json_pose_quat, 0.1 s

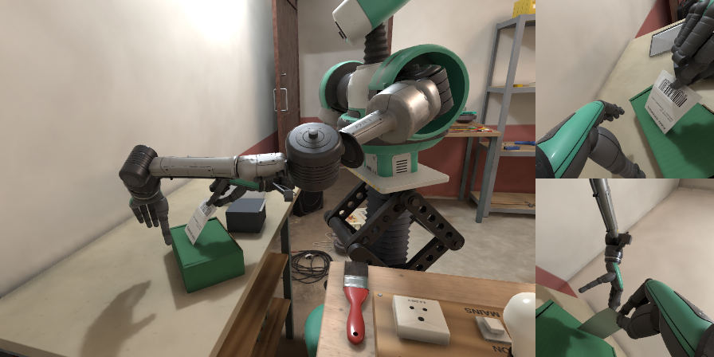R 514 86 167, 81 9 -57, 54 25 81, 0, tips 15 39 124, 17 49 125, 6 45 62, -10 43 56, -22 42 51. L 629 145 130, -7 -3 -100, -37 93 0, 96, tips 15 12 123, 21 -106 124, 4 -106 125, -12 -107 122, -28 -104 102. Base. Camera 425 812 456, -9 -95 -31, -99 11 -6
{"right": {"position": [0.514, 0.086, 0.167], "rotation": [0.338, 0.527, 0.713, 0.316], "gripper": 0.000, "thumb": [0.015, 0.039, 0.124], "index": [0.017, 0.049, 0.125], "middle": [0.006, 0.045, 0.062], "ring": [-0.010, 0.043, 0.056], "little": [-0.022, 0.042, 0.051]}, "left": {"position": [0.629, 0.145, 0.130], "rotation": [0.038, 0.189, -0.981, 0.007], "gripper": 0.096, "thumb": [0.015, 0.012, 0.123], "index": [0.021, -0.106, 0.124], "middle": [0.004, -0.106, 0.125], "ring": [-0.012, -0.107, 0.122], "little": [-0.028, -0.104, 0.102]}, "base": [0.000, 0.000, 0.000]}

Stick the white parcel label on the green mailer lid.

{"right": {"position": [0.515, 0.087, 0.165], "rotation": [0.336, 0.532, 0.705, 0.326], "thumb": [0.018, 0.050, 0.120], "index": [0.018, 0.043, 0.122], "middle": [0.006, 0.044, 0.063], "little": [-0.021, 0.042, 0.051]}, "left": {"middle": [0.004, -0.107, 0.125], "little": [-0.028, -0.105, 0.102]}}
